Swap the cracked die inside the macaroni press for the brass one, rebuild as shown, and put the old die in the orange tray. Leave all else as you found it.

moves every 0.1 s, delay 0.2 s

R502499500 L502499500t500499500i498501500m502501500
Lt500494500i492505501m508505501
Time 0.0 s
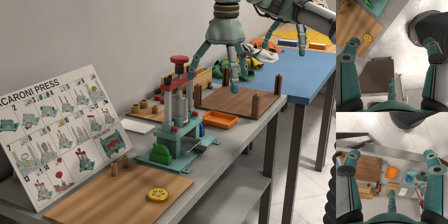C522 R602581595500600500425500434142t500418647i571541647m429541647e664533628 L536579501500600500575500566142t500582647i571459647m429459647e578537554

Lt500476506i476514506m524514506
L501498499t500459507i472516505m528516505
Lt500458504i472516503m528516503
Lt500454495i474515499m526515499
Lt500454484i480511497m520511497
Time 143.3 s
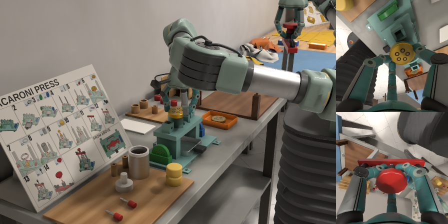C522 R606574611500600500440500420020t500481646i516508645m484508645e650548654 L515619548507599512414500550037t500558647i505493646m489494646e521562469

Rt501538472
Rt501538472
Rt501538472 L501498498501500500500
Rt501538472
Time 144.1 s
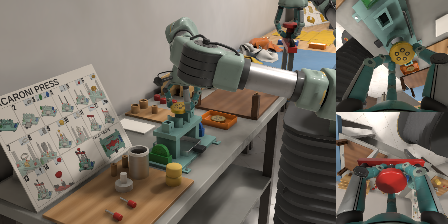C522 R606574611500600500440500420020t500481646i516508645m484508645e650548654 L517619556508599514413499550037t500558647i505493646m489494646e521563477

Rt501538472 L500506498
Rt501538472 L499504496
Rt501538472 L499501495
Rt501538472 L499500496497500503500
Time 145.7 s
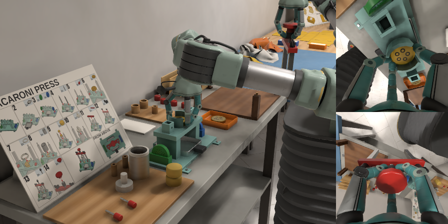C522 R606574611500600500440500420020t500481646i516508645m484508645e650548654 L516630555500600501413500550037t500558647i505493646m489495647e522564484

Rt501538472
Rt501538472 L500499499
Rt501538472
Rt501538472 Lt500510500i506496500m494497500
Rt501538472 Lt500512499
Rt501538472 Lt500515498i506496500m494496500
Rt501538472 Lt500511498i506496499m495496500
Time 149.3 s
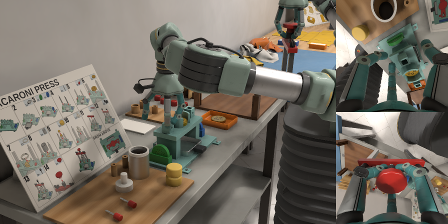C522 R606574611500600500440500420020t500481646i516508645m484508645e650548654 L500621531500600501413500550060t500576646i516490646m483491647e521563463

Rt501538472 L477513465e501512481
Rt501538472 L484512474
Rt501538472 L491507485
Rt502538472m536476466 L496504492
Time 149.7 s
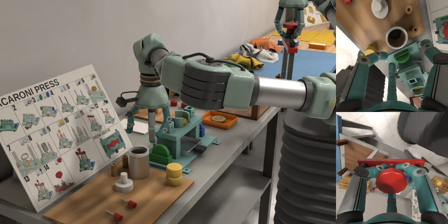C522 R606574611500600500440500420020t500481646i516508645m484508645e650548654 L490626517500600501413500550060t500576646i517490646m483491647e522568453

Rt502538472
Rt502538472
Rt502538472
Rt502538472
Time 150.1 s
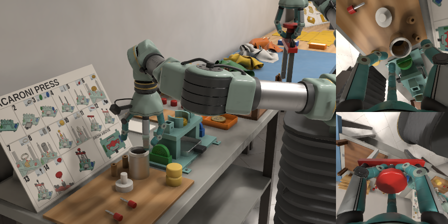C522 R606574611500600500440500420020t500481646i516508645m484508645e650548654 L488629513500600500413500550060t500576646i517490646m483491647e522570451

Rt502538472
Rt502538472 L501499499t500501500
Rt502538472 L501506498500501500500
Rt502538472 L501513498
Rt502538472 L501517498
Rt502538472 L500514499
Rt502538472 L501509499
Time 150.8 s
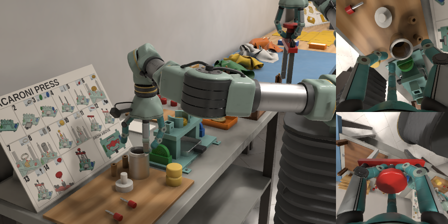C522 R606574611500600500440500420020t500481646i516508645m484508645e650548654 L488632513500600500414500550061t500577646i517490646m483491647e522571450

Rt502538472
Rt502538472
Rt502538472
Rt502538472
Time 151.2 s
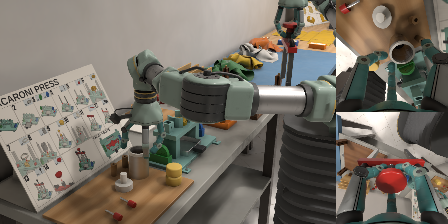C522 R606574611500600500440500420020t500481646i516508645m484508645e650548654 L488635513500600500414500550061t500577646i517490646m483491647e521574450

Rt502538472 Lt500489501i495503500m505503500
Rt502538472m536475466 Lt500489502
Rt502538472 Lt500489501
Rt502538472 Lt500490500i495503500m505503500
Rt502538472 Lt500492499i495503500m505503500
Rt502538472 Lt500492499m505503500
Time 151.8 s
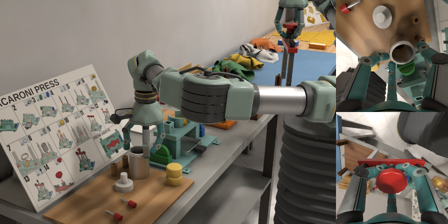C522 R606574611500600500440500420020t500481646i516508645m484508645e650548654 L488635513500600500414500550048t500567648i512493647m487493647e521574450

Rt502538472 Lt500490499i495503500m506504499
Rt502538472m536475465 Lt500487498i495504499m507505497
Rt502538472 Lt500484498i495506498m509507495
Rt502538472 Lt500482499i493509496m509509494
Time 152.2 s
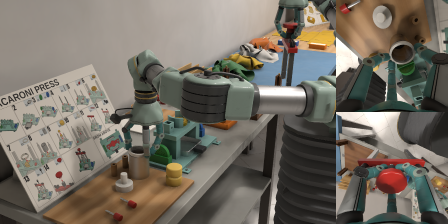C522 R606574611500600500440500420020t500481646i516508645m484508645e650548654 L488635513500600500414500550040t500561646i510493648m490493648e521574450

Rt502538472 Lt500484500i493511494m507511494
Rt502538472 Lt500487501i494513494m506513494
Rt502538472
Rt502538472
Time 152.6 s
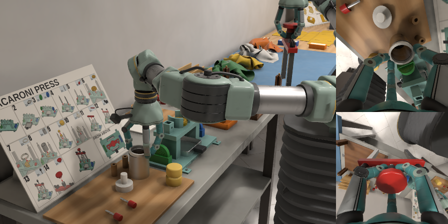C522 R606574611500600500440500420020t500481646i516508645m484508645e650548654 L488635513500600500414500550038t500559645i509492649m492493648e521574450

Rt502538472
Rt502538472 L500497499
Rt502538472 L501494499
Rt502538472 L503486503
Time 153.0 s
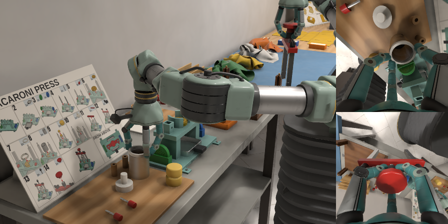C522 R606574611500600500440500420020t500481646i516508645m484508645e650548654 L488635513500600500414500550038t500561646i509495648m491495648e521574450

Rt502538472 L506480507
Rt502538472 L510477513501500499500
Rt502538472 L514479518501500498500
Rt502538472 L517482523502500498500
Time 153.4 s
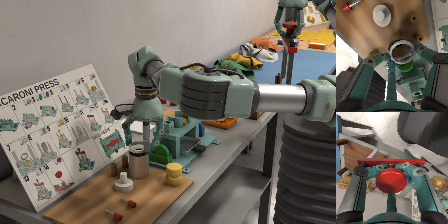C522 R606574611500600500440500420020t500481646i516508645m484508645e650548654 L488631514500600500414500550038t500561646i509495648m491495648e521571451

Rt502538472 L520484527502500498500
Rt502538472 L521486529502500497500
Rt502538472 L522487531502500497500
Rt502538472 L522489530502500497500
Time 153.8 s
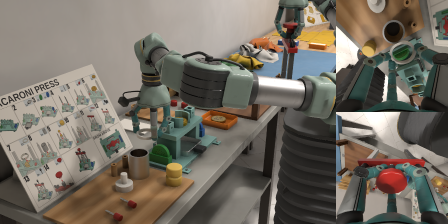C522 R606574611500600500440500420020t500481646i516508645m484508645e650548654 L494625522502600502414501550038t500561646i509495648m491495648e521567456

Rt502538472 L522490530502501497500
Rt502538472 L523491532503501497500
Rt502538472 L525492535503500497500e501492529
Rt502538472 L528493539503500497500e502493531
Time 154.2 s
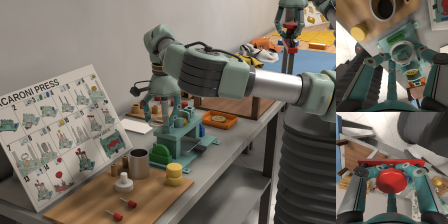C522 R606574611500600500440500420020t500481646i516508645m484508645e650548654 L502621534506600504414503551038t500561646i509495648m491495648e521564464

Rt502538472 L529494541503500497500
Rt502538472 L525499535503500497500
Rt502538472 L519502526502500497500
Rt502538472 L511503514
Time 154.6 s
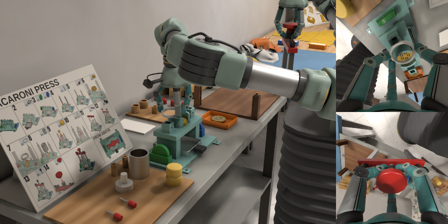C522 R606574611500600500440500420020t500481646i516508645m484508645e650548654 L511619549510599507414505551038t500561646i509495648m491495648e521561475

Rt502538472
Rt502538472 L502499500501500500500
Rt502538472 L501498498
Rt502538472
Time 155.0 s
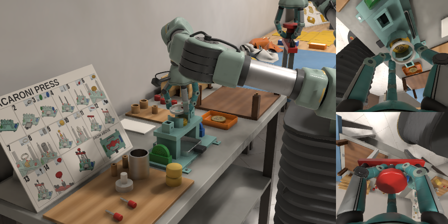C522 R606574611500600500440500420020t500481646i516508645m484508645e650548654 L516620556513599509414506551038t500561646i509495648m491495648e522562481

Rt502538472
Rt502538472
Rt502538472
Rt502538472 L500498497
Rt502538472
Rt502538472
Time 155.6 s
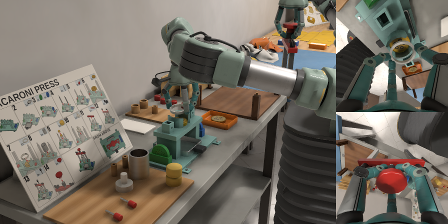C522 R606574611500600500440500420020t500481646i516508645m484508645e650548654 L516620556513599509414506551038t500561646i509495648m491495648e522562481

Rt502538472
Rt502538472 L501499499
Rt502538472
Rt502538472 L502501499
Rt502538472i461473459 L504505498501500502500
Rt502538472 L504508498
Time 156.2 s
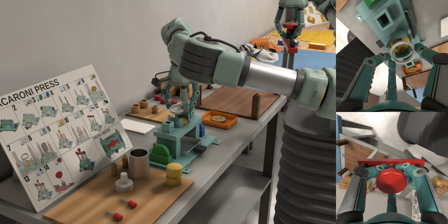C522 R606574611500600500440500420020t500481646i516508645m484508645e650548654 L516620556513599509414506551038t500561646i509495648m491495648e522562481

Rt502538472 L503508497501499502500
Rt502538472 L500506497
Rt502538472 L499503495
Rt502538472 L499501495498500501500
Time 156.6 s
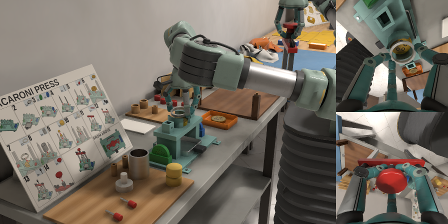C522 R606574611500600500440500420020t500481646i515508645m484508645e650548654 L517623556510599510414504551038t500561646i509495648m491495648e521564480

Rt502538472 L500501497494500503500
Rt502538472 L501502499491500505500
Rt502538472 L502502500490500507500
Rt502538472 L502504500491500506500
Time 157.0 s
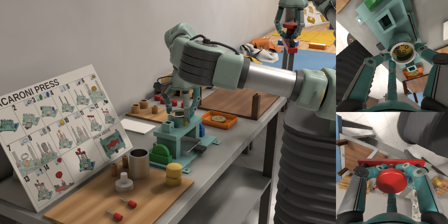C522 R606574611500600500440500420020t500481646i515508645m484508645e650548654 L517624555508599506414504551038t500562646i509495648m491496648e521564480

Rt502538472 L502506500
Rt502538472 L501508499
Rt502538472 L501509499
Rt502538472 L501507499
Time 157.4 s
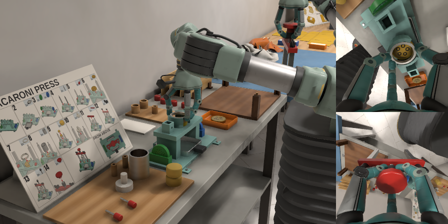C522 R606574611500600500440500420020t500481646i515508645m484508645e650548654 L517626555502600496414504550038t500562646i509495648m491496648e523561487

Rt502538472
Rt502538472
Rt502538472
Rt502538472
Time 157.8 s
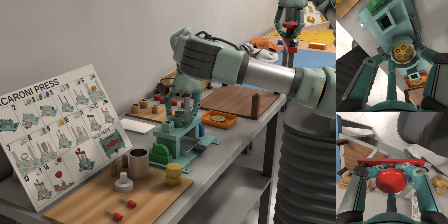C522 R606574611500600500440500420020t500481646i515508645m484508645e650548654 L517628555502600497414504550038t500562646i509495648m491496648e523563487

Rt502538472
Rt502538472 Lt500510499i504497500m501500500
Rt502538472 Lt500513497i504496500m500500501
Rt502538472 Lt500516496m500501500
Rt502538472 Lt500510498i501498499m499500500
Rt502538472i461472459 Lt500502501i499501499m500500499
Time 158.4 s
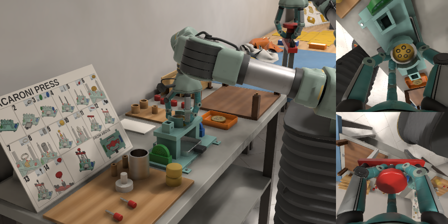C522 R606574611500600500440500420020t500481646i515508645m484508645e650548654 L517628556502600497414504550044t500568645i511494647m492496648e523563487

Rt502538472 Lt500499502i498502499
Rt502538472 Lt500499502
Rt502538472
Rt502538472
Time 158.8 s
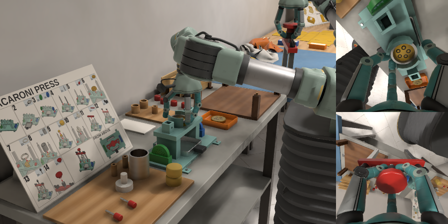C522 R606574611500600500440500420020t500481646i516508645m484508645e650548654 L517629556502600497414504550050t500576644i511493647m491496647e523563487

Rt502538472
Rt502538472
Rt502538472
Rt502538472
Rt502538472
Rt502538472 L502499498
Rt502538472 L504497497
Rt502538472 L504490496t500499500
Rt502538472 L503478497t500497501m499499500
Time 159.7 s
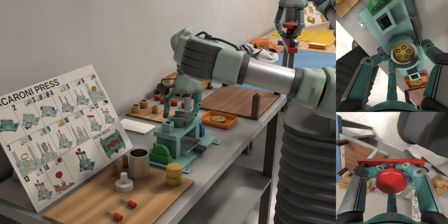C522 R606574611500600500440500420020t500481646i516508645m484508645e650548654 L517629556502600497414504550050t500577645i510494646m491496647e523563487

Rt502538472 L501471495t500497501
Rt502538472 L500472490t500497501
Rt502538472 L499480481
Rt502538472 L498488473
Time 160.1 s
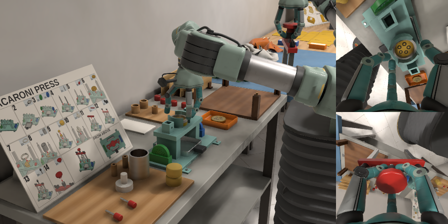C522 R606574611500600500440500420020t500481646i516508645m484508645e650548654 L518623555502600497414504550049t500574646i510494646m491495647e523559486

Rt502538472 L497494466501500500500t500499500
Rt502538472 L496500460
Rt502538472 L496504457501500501500e498502459
Rt502538472 L496506456e499505459
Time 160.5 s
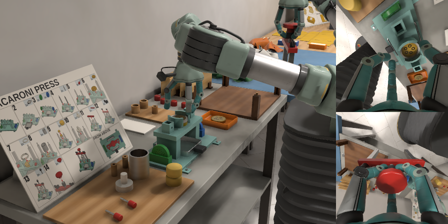C522 R606574611500600500440500420020t500481646i516508645m484508645e650548654 L517618547502600497414503550048t500573646i510494646m490495647e523556478

Rt502538472 L496508457e500507460
Rt502538472 L496509458
Rt502538472 L496512459501500500500
Rt502538472 L496514457
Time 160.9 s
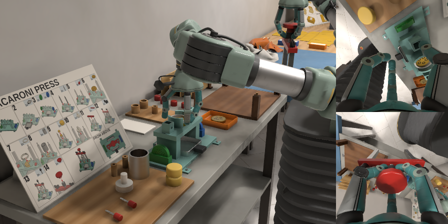C522 R606574611500600500440500420020t500481646i516508645m484508645e650548654 L515620531501600498414502550047t500572646i510494646m490495647e523557462

Rt502538472 L495517453501500501500
Rt502538472 L495521450
Rt502538472 L496523455
Rt502538472 L497523465
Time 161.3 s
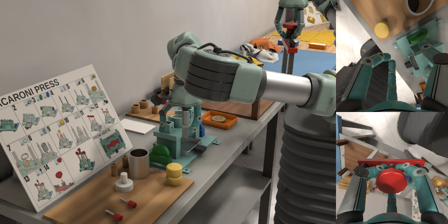C522 R606574611500600500440500420020t500481646i516508645m484508645e650548654 L513625516501600499414501550047t500572646i510494646m490495647e524562447

Rt502538472 L498517478
Rt502538472 L499510488
Rt502538472 L500504495
Rt502538472
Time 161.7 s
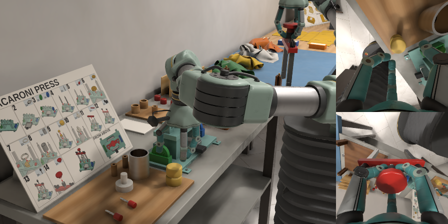C522 R606573610500600500440500420020t500481646i516508645m484508645e650548654 L512634503500600500414500550047t500572646i510494646m490495647e527569434

Rt502538472 L501499499
Rt502538472
Rt502538472
Rt502538472
Rt502538472 L501504499501500500500
Rt502538472 L501514500
